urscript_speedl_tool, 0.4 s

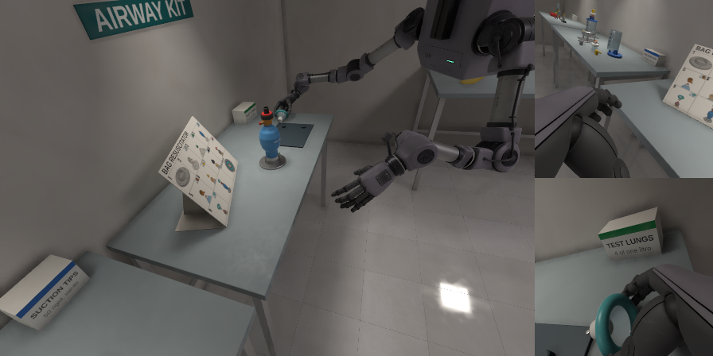R 22 614 1469, -22 60 -77, -91 16 38, 74, tips 15 5 124, 25 94 125, 5 94 125, -11 40 63, -27 38 57. L 190 520 615, -59 64 49, 63 -1 78, 96, tips 15 26 117, 27 -119 116, 5 -119 117, -17 -119 114, -42 -113 95. Base. Camera 654, -7 60 80, 99 12 0

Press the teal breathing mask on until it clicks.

speedl(in_tool([0.086, -0.018, -0.036, 0.04, -0.06, -0.04]), a=5) # right
rq_move(97) # right
set_thumb([0.000, 0.000, 0.000]) # right
set_index([0.000, 0.000, 0.000]) # right
set_middle([0.000, 0.000, 0.000]) # right
set_ring([0.000, 0.000, -0.010]) # right
set_little([0.000, 0.000, -0.005]) # right
speedl(in_tool([0.000, 0.000, 0.000, 0.00, 0.00, 0.00]), a=5) # left
rq_move(0) # left
set_thumb([0.000, 0.000, 0.000]) # left
set_index([0.000, 0.000, 0.000]) # left
set_middle([0.000, 0.000, 0.000]) # left
set_ring([0.000, 0.000, 0.000]) # left
set_little([0.000, 0.000, 0.000]) # left
set_base([0.000, 0.000, 0.000])
